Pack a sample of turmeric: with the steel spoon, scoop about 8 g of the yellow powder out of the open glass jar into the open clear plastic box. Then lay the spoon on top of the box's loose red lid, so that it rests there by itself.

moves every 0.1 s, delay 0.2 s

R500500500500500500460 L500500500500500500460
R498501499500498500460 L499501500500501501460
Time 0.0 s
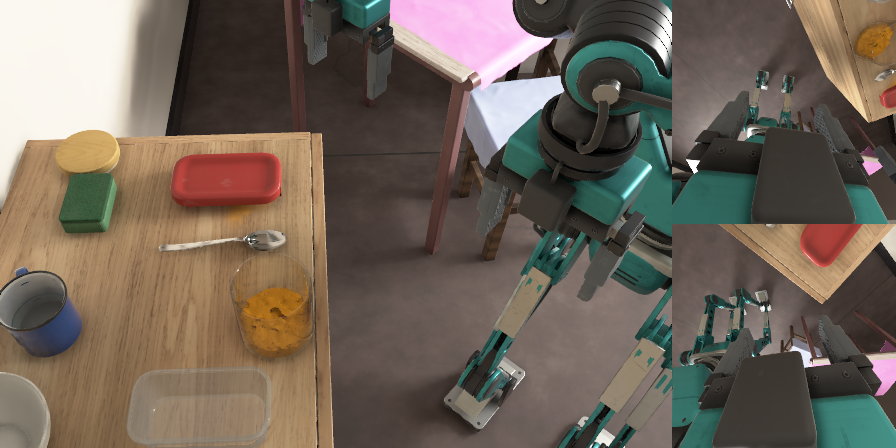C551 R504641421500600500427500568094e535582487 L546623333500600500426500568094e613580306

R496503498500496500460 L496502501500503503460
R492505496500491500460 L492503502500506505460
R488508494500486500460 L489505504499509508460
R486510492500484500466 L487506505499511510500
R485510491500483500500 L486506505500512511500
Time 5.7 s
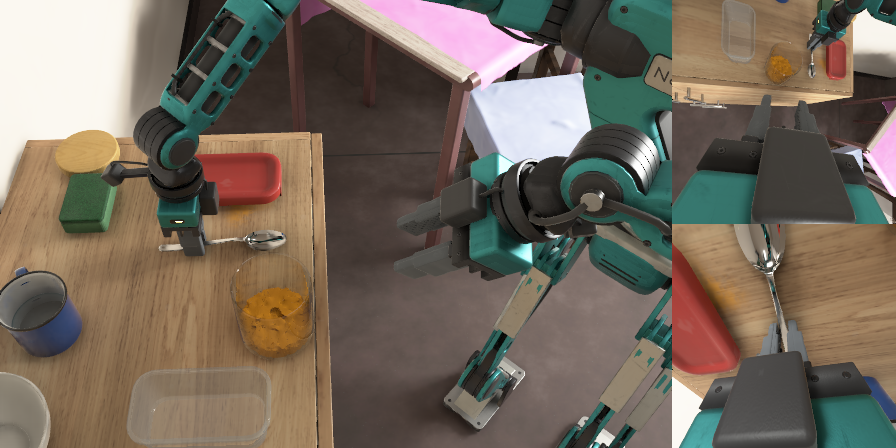C551 R449697392499600500503500400011e497604434 L518635344438575524510478597036e614601293

hold
R500494500
R500488500500502501500 L499500500500501501500
R501479500501504501500 L497501501500502502500
R501471500501505502500 L494503503500504504500
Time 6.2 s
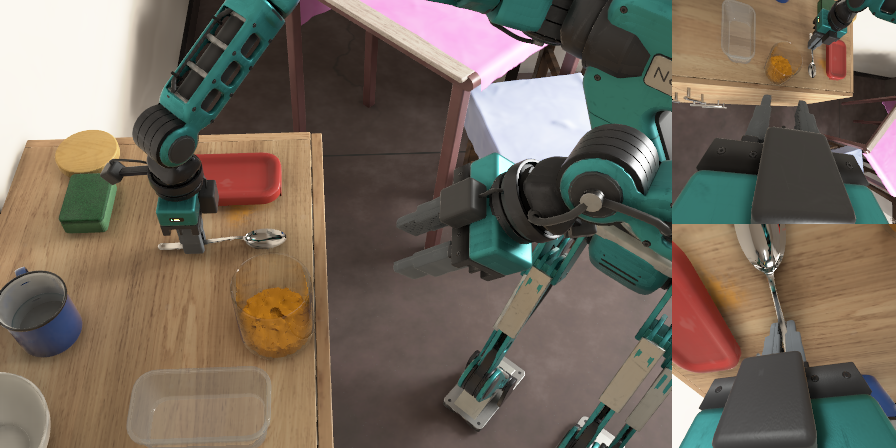C551 R449695392499600500503500400010e497604434 L518635344438575524511478597036e614601293

R504465497501506503500 L490505506500507507500
R509461494502509503500e510473503 L487506508499510509500
R515457490502511504500e513468500 L485507509499512511500
R519456488502512505500 L483507510499513512500
R521457488503513506500e513475504 L483507511500513512500
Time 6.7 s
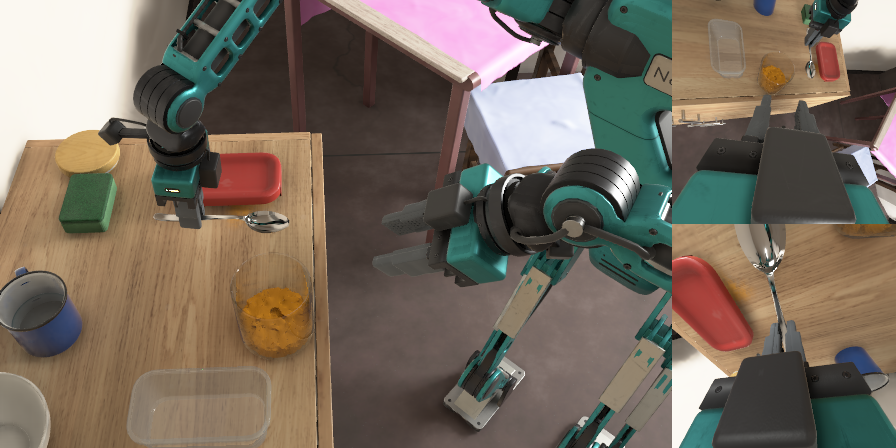C551 R452677390494600503489502401010e501593437 L512637347433567532526481595036e613606293

R521460487503514506500e509485506 L483507511500513512500
R521468487502515506500e506491504 L483508510499513512500
R521477487502515506500e504494499 L484508510499512512500
R521486487502516506500e501497494 L483507510499512511500
R521494488503516507500e499500491 L483508511499511510500
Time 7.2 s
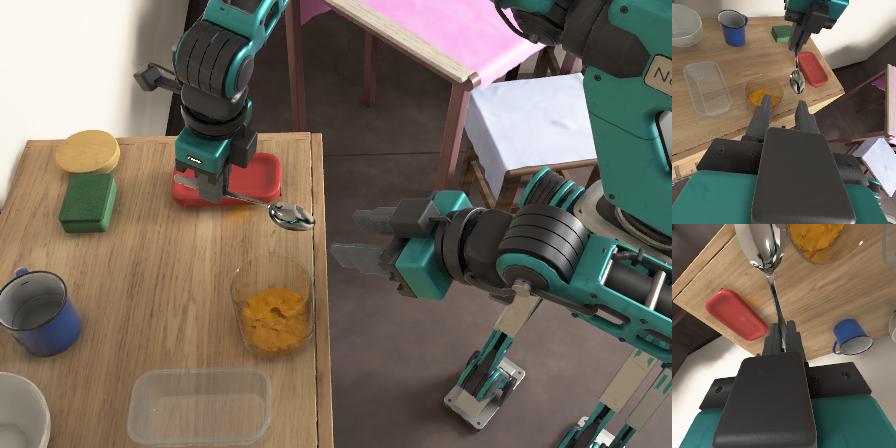C551 R463656383483598510464503407010e507581439 L503641353430552549552491585036e608620295

R519497489503516507500e499501488 L483510513500508508500
R518497490502515506500e499500487 L484510513500506505500
R514498492501511504500e499500490 L487507511499503503500
R509499495501507502500e499501493 L491505508
Re500501496 L495503504
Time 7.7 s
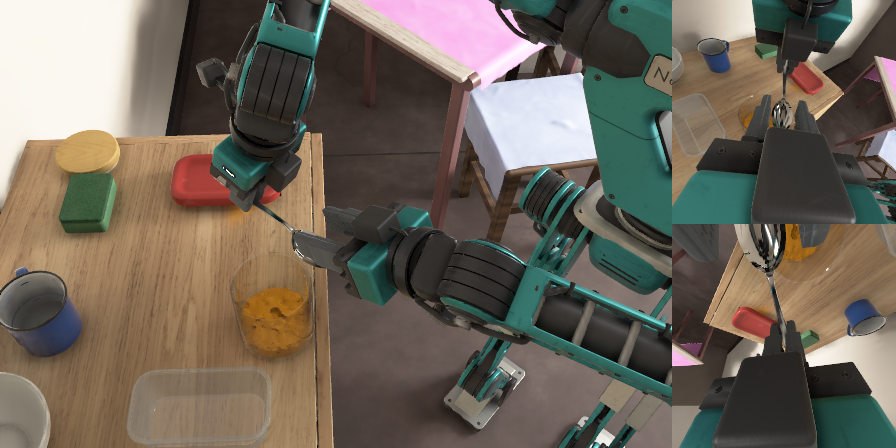C551 R474652376475595521438501421010e507580434 L494646360432542560566500575036e601633302

R501500499500501500500
hold
hold
L497503502500500500494
L493505506
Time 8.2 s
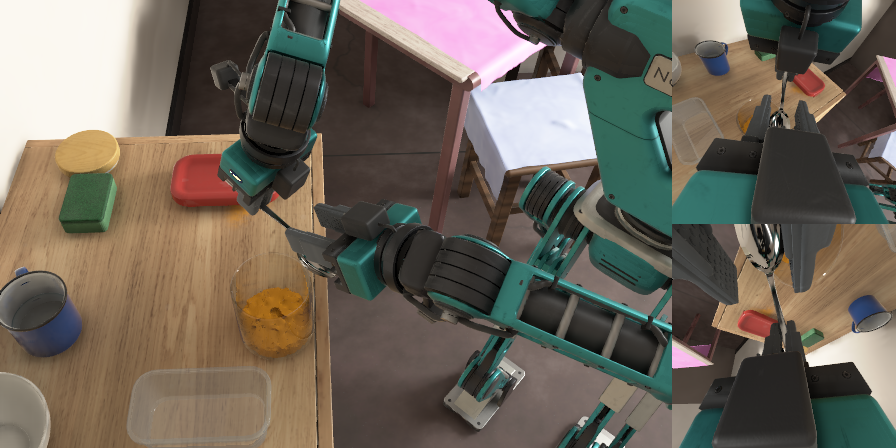C551 R476652375475594522435500424010e507580432 L492647361432542560566501575036e598633305

L488508511501500499500
L485510513
L485510512
L487508510500499500500
L492506508
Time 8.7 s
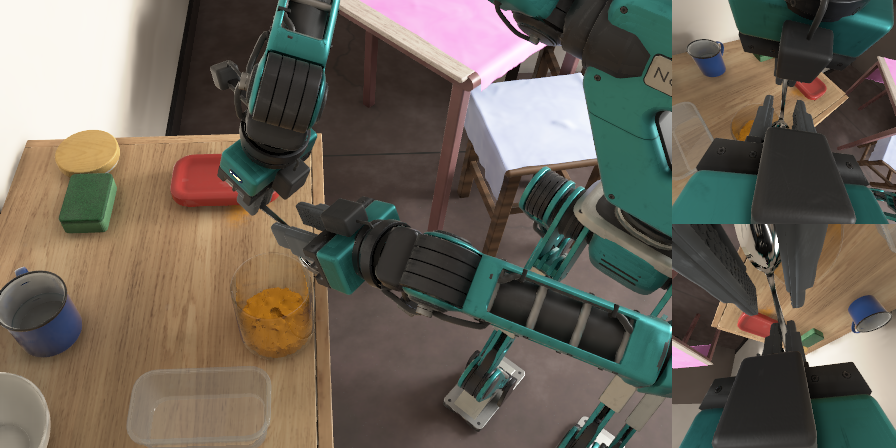C551 R476652375475594522435500424010e507580432 L486651366432542560566499575030e594635310

L495503505
hold
L499500501
L500500500500500500470
hold
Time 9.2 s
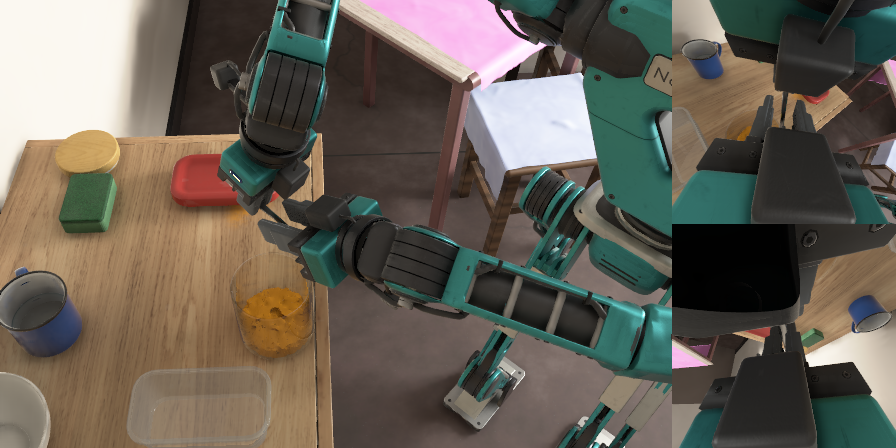C551 R476652375475594522435500424010e507580432 L483653369432542559565499576030e591636316

hold
hold
hold
hold
hold
hold
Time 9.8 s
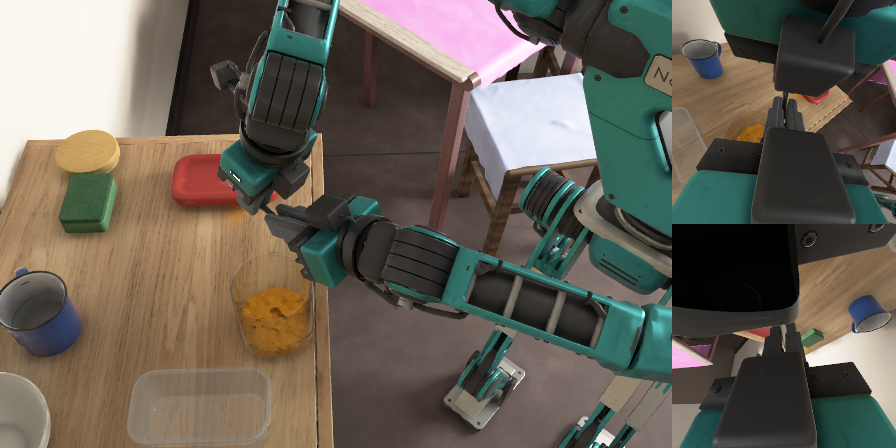C551 R476652375475594522435500424010e507580432 L483653369432542560565499576007e591636316

hold
hold
R500500500500500501517
hold
hold
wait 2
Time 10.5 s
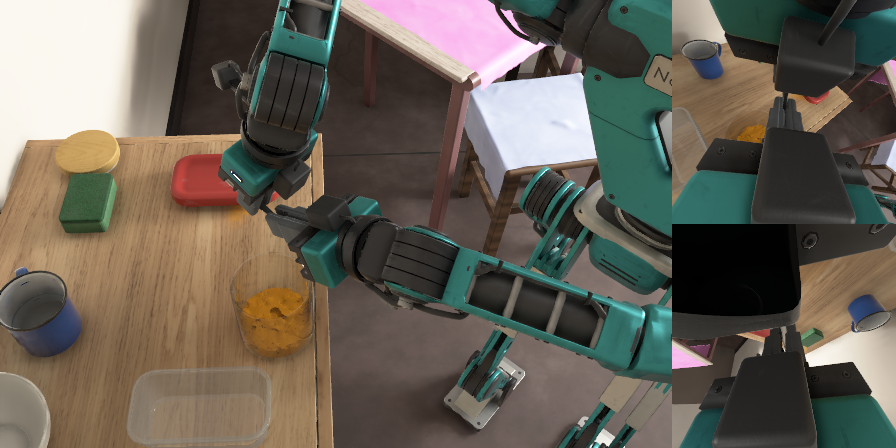C551 R476652375474594522435500424014e507580432 L483653369432542560565499576006e591636316

hold
R500499500499500498500
R499498501497500496500
R497498503494500493500
R496497504491500490500
